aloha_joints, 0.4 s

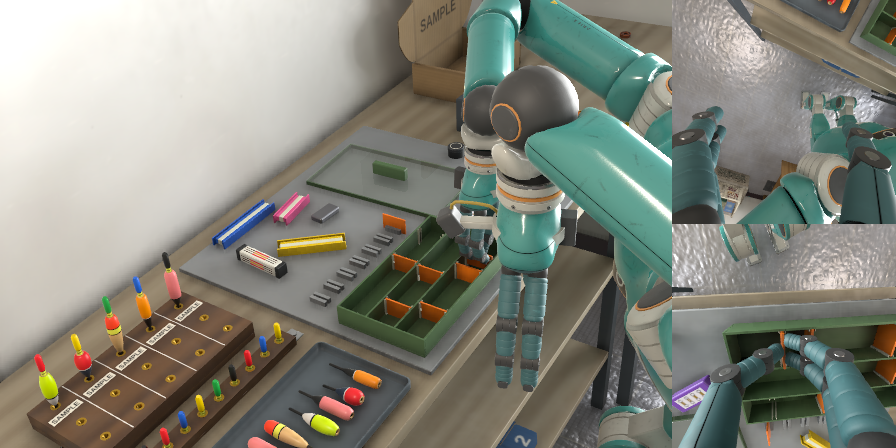R joints 138 65 -86 133 105 -75 25, 370 -74 832, 3 8 -100, 32 94 9, 0, tips 0 -8 144, 12 7 146, -12 7 146. L joints 84 138 -9 119 -34 108 -53, 267 337 1058, 0 0 -100, 0 -100 0, 126, tips 0 75 145, 12 -74 147, -12 -74 147. Torso joints 292. Base. Camera 220 986 1626, 28 -78 -56, -96 -28 -9
[1.463, 2.408, -0.157, 2.079, -0.587, 1.893, -0.920, 1.00, 0.000, 0.075, 0.145, 0.012, -0.074, 0.147, -0.012, -0.074, 0.147, 2.412, 1.134, -1.502, 2.328, 1.830, -1.311, 0.444, 0.00, 0.000, -0.008, 0.144, 0.012, 0.007, 0.146, -0.012, 0.007, 0.146, 0.292, 0.000, 0.000, 0.000]

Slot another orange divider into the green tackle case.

[1.463, 2.407, -0.158, 2.081, -0.588, 1.892, -0.919, 1.00, 0.000, 0.075, 0.145, 0.012, -0.074, 0.147, -0.012, -0.074, 0.147, 2.413, 1.129, -1.534, 2.333, 1.809, -1.286, 0.446, 0.00, 0.000, 0.006, 0.137, 0.012, -0.004, 0.141, -0.012, -0.004, 0.141, 0.293, 0.000, 0.000, 0.000]
